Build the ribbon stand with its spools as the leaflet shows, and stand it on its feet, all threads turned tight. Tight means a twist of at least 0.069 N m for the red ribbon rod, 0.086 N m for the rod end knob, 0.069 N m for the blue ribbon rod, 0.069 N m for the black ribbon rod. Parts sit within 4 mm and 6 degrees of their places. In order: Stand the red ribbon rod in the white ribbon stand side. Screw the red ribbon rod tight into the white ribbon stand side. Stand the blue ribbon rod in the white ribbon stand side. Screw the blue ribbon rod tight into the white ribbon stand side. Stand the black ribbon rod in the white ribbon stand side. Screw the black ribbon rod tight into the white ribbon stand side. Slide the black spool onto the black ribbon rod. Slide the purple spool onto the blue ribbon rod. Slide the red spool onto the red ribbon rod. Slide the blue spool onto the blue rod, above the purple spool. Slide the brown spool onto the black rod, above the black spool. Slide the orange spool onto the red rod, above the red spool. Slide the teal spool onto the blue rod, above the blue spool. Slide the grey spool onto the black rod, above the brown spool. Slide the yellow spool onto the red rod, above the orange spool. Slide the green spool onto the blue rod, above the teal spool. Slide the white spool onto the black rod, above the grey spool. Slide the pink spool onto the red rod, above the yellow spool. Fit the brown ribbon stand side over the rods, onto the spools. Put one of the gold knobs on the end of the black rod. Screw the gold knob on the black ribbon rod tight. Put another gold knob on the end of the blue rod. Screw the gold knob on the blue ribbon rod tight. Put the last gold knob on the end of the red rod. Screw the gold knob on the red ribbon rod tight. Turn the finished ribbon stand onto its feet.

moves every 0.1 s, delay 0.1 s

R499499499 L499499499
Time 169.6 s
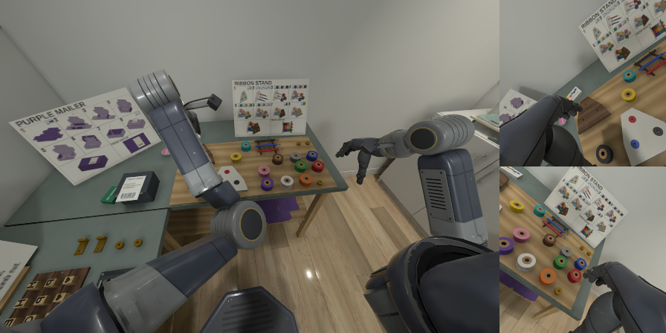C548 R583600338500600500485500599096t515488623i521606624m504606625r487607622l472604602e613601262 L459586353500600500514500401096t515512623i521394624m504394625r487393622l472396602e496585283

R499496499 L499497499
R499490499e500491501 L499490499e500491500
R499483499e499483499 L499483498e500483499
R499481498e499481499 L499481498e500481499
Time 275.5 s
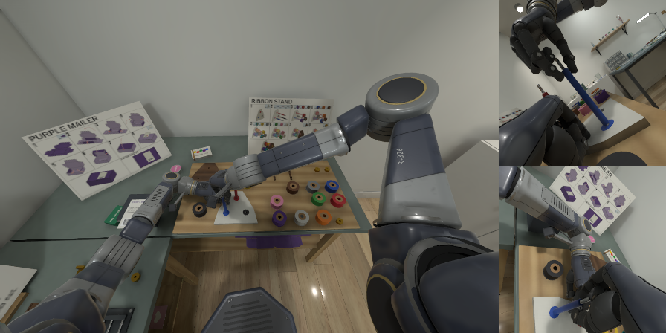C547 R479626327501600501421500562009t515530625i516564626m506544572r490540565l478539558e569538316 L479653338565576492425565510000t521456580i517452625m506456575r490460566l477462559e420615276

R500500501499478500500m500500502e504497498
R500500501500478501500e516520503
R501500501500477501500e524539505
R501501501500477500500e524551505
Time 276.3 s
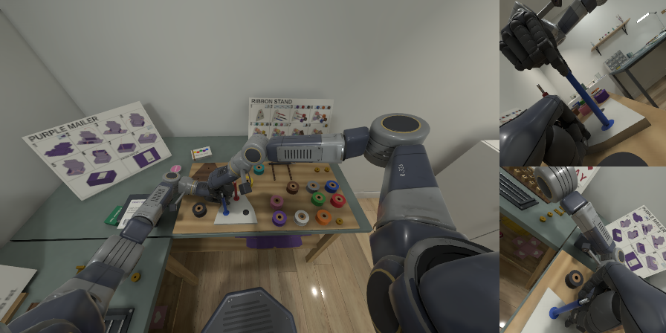C547 R478626327500600500400500496009t515530625i516564626m506544574r490540566l478539560e579559317 L479653338565576492425565510000t521456580i517453624m506456575r490460566l477462559e420615275

R501502501500451500500
R500501500500447499500
R499500500501446499500e446495510
R500500500500446499500e442484508
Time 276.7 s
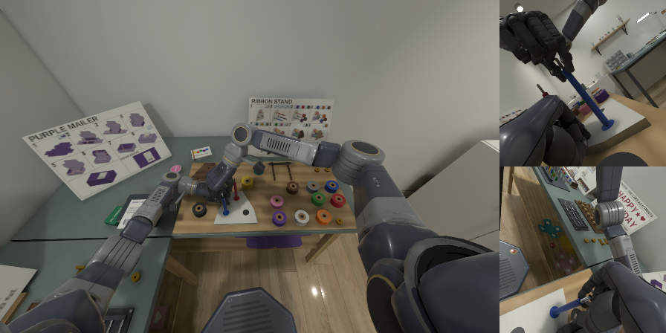C547 R479626327500600500427500432009t515530625i516564626m506544574r490540566l478539560e566575319 L479653338565576492425565510000t521456580i517453624m506456575r490460566l477462559e420615275

R500499500500461500500
R500499500501484500500 Li502511496
R501500501501497499500
hold
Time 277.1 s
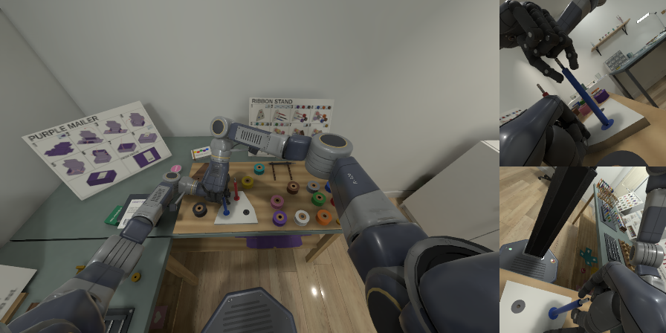C547 R479626327499600500473500404009t515530625i516564626m506544574r490540566l478539560e551571321 L480653338565576492425565510000t521456580i517452625m506456575r490460566l477462559e421615275

Li501510496
R500500501t500503500i500496500
Rt500506500i501493500
Ri501493500 Li501509496
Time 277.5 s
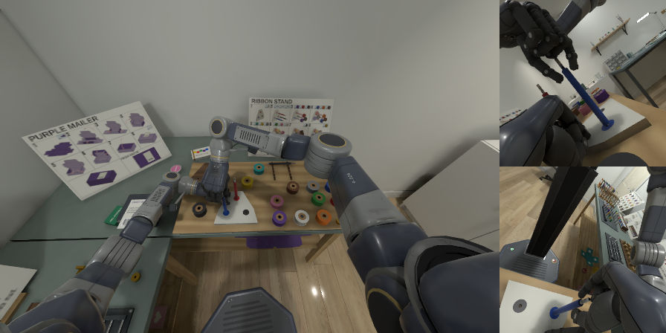C547 R479626327500600500473500404009t515530625i516564626m506544574r490540566l478539560e549571321 L479653338565576492425565510000t521456580i517453624m506456575r490460566l477462559e420615275

R501500500500501500500t500506500i501493500
Rt500502499i500496499
R501501501500501500500t500508497i501490496m500500499r500500499l501500499
Rt501515494i502484493m500500497r500500497l501500497 Li502511495
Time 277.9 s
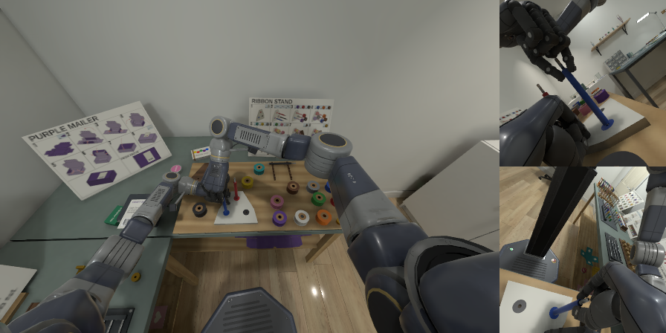C547 R479626327500600500473500404002t515535625i516558627m506544574r490540566l478539560e550571321 L479653338565576492425565510000t521456580i517452625m506456575r490460566l477462559e420615275

R501500501500501500500t502518493i503481492
R501500501500502500500m500500497r500500497 Li502512495
R501500501500516500500m500500497r500500497l501500498e517500500 Li502511496
R501500501501536500500t502516494m500500497l501501498 Li502513495
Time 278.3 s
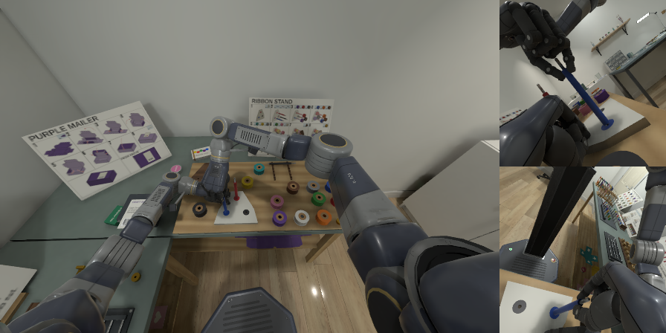C547 R479626327500600500471500404000t515536624i516557626m506544571r490540563l479539557e550571321 L479653338565576492425565510000t521456580i517451625m506456575r490460566l477462559e420615275

R501500500501549501500m500500497r500500497l501501498e550505495 Li502512495
R501500500500554501500m500500497r500500497l500500498e553500491
R501500500500551501500
R500499501500546501500m500500497r500501497l500500498e533479493
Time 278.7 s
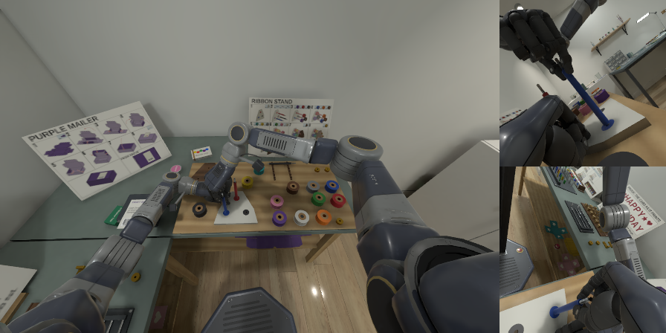C547 R479626327501600501425501434000t515536624i516557626m506544568r490540560l479540555e569572319 L479653338565576492425565510000t521456580i517453624m506456575r490460566l477462559e420615275

R500500501500542501500
R501500500500537501500e511465497
R501500500500533501500t502517494m500501498r500501499l500501499
R501500500500531500500e497477500
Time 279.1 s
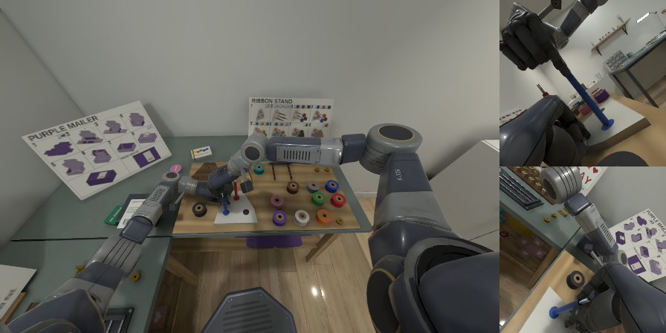C547 R479626327501600500400501496000t515536624i516557626m506544565r490540557l479540552e580560317 L479653338565576492425565510000t521456580i517452625m506456575r490460566l477462559e420615275

R501500499500531500500e495492501
R500500499500532500500t502515495i503483494m500500499r499502499l500501499
R500500500500532500500t502517494i503482493
R500500500500535500500 L502510499
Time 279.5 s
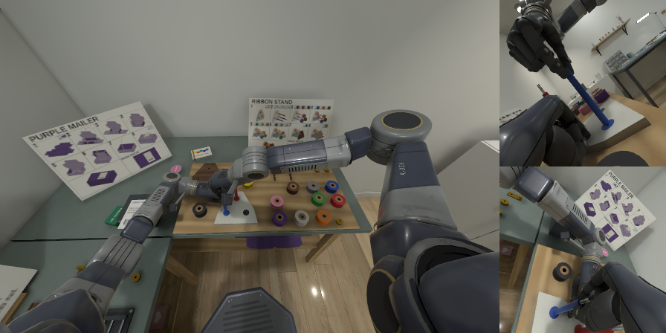C547 R479626327501600500412500548001t515536624i516557626m507546563r490542556l478541551e578554317 L479654338565576492425565510000t521456580i517452625m506456575r490460566l477462559e420615276

R500500500500543500500e470510509
R500500501500550500500t503517494
R500500500500553500500e447511508 Li502511495
R500500500500554500500
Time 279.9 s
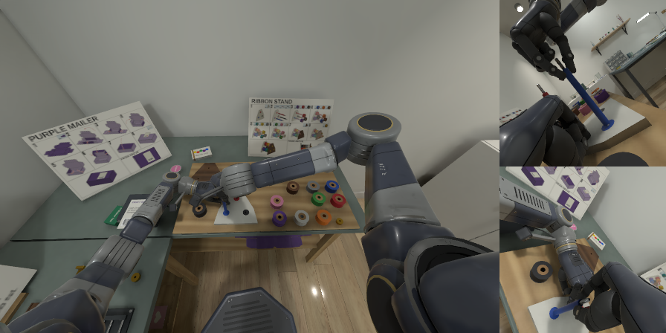C547 R479626327500600500457500590000t514536624i516557626m507545563r490543556l478542551e566559321 L479653338565576492425565510000t521456580i517452624m506456575r490460566l477462559e420615275

R500499500500555499500e443514500 Li502512495
R501500500500555499500e447501497 Li503513495
R501500500500555499500e449484493 Le502501500
R501500499500550499500t506517494e457478491 Li502511496
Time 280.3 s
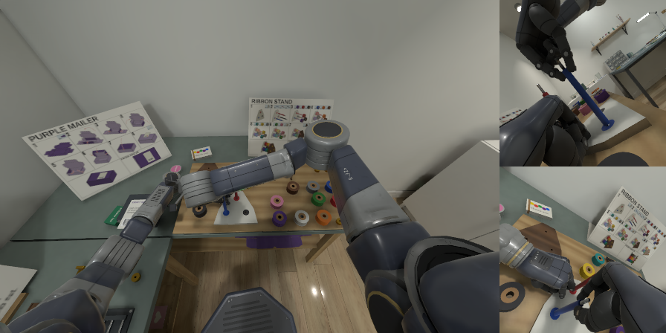C547 R479626327499600500537500593000t513535624i516556626m507545563r490543556l478542551e543562321 L479653338565576492425565510000t521456580i517453624m506456575r490460566l477462559e420615275

R500499500499530499500e473486493
R500499500499510499500
Li501510496
hold
